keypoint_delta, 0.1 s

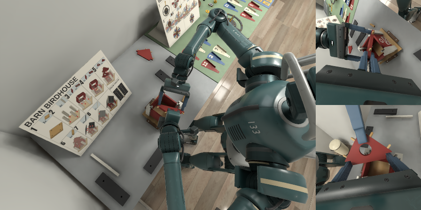R 128 651 260, -15 71 -69, -98 1 22, 101. L 117 614 209, 15 71 69, -15 71 -69, 7. Base. Camera 819, 9 92 37, 99 -10 0

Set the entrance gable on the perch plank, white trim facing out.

R500500500509499498492500502 L500500500501494505499505495 B500500500
